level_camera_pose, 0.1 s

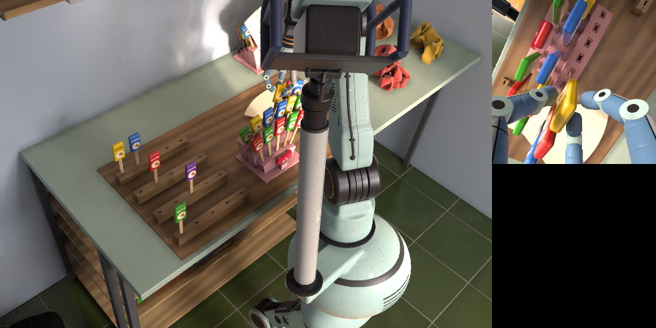R 159 989 1268, -12 98 -16, -68 3 73, 24, tips 0 -28 146, 14 8 146, -14 8 146. Base. Camera 1242, 4 73 69, 100 -6 0
R540747567488598484432503573024t500500500i500500500m500500500 B500500500

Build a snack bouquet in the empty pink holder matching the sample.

R540747567488598484432503573036t500502500i508504501m493504500
